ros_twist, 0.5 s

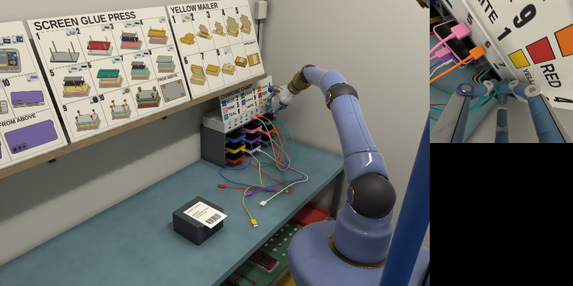R 653 -457 187, 65 1 -76, 33 -90 27, 7, tips 0 -14 146, 5 3 140, -12 9 146. Base. Camera -130 816 759, 59 -67 -45, -75 -66 0

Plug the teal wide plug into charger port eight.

twist: {linear: {x: -0.004, y: 0.000, z: 0.002}, angular: {x: 0.00, y: 0.00, z: 0.00}}
gripper: {position: 0.000}
thumb: {thumb_x: -0.002, thumb_y: -0.007, thumb_z: 0.004}
index: {index_x: 0.009, index_y: 0.005, index_z: 0.005}
middle: {middle_x: -0.010, middle_y: 0.004, middle_z: 0.006}
cmd_vel: {linear: {x: 0.000, y: 0.000}, angular: {z: 0.000}}
